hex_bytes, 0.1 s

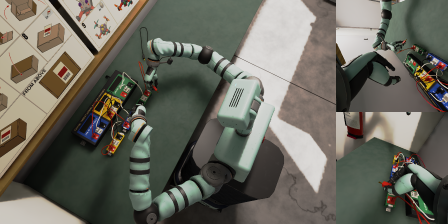R 24 1200 611, 31 91 -27, -67 1 -74, 2, tips 15 29 105, 14 49 106, 6 38 53. L -70 1041 409, -56 77 30, -47 0 -88, 10, tips 12 -24 104, 12 -56 106, 6 -37 62. Base. Camera 1333, 7 93 37, 100 -8 0

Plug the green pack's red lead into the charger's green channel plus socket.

7B284C7BD81B72F7D5FFF7F48107F78067DF7EE800800800800800800800800800E14800800800800800800800800800800800800
